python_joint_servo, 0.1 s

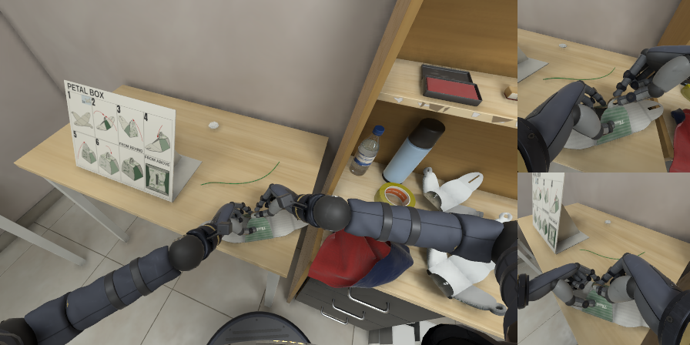R joints 43 47 -79 123 18 -44 96, 427 -21 96, -6 61 -79, 99 10 0, 0, tips 15 38 125, 17 54 126, 6 43 74, -10 41 66, -21 39 59. L joints 13 37 -59 116 -5 -40 100, 423 4 45, 11 -71 -70, -99 -11 -4, 22, tips 16 -22 124, 16 -73 125, 7 -43 64, -10 -41 57, -22 -41 52. Torso joints 747. Base. Head -3 52. Camera 125 -4 652, 62 -3 -79, -5 -100 0
right.servo_j([0.747, 0.824, -1.383, 2.139, 0.310, -0.761, 1.678])
right.gripper.move(0.000)
right.move_thumb(0.015, 0.038, 0.125)
right.move_index(0.017, 0.054, 0.126)
right.move_middle(0.006, 0.043, 0.074)
right.move_ring(-0.010, 0.041, 0.066)
right.move_little(-0.021, 0.039, 0.059)
left.servo_j([0.233, 0.647, -1.038, 2.032, -0.088, -0.701, 1.751])
left.gripper.move(0.022)
left.move_thumb(0.016, -0.022, 0.124)
left.move_index(0.016, -0.073, 0.125)
left.move_middle(0.007, -0.043, 0.064)
left.move_ring(-0.010, -0.041, 0.057)
left.move_little(-0.022, -0.041, 0.052)
torso.move(0.747)
base.move(0.000, 0.000, 0.000)
head.move(-0.051, 0.906)

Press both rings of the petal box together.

right.servo_j([0.749, 0.824, -1.382, 2.141, 0.313, -0.763, 1.677])
right.move_thumb(0.015, 0.041, 0.124)
right.move_index(0.017, 0.051, 0.124)
right.move_middle(0.006, 0.043, 0.071)
right.move_ring(-0.010, 0.041, 0.063)
right.move_little(-0.021, 0.039, 0.057)
left.gripper.move(0.039)
left.move_thumb(0.015, -0.010, 0.124)
left.move_index(0.015, -0.085, 0.125)
left.move_middle(0.007, -0.043, 0.070)
left.move_ring(-0.010, -0.040, 0.061)
left.move_little(-0.022, -0.040, 0.055)
head.move(-0.052, 0.905)
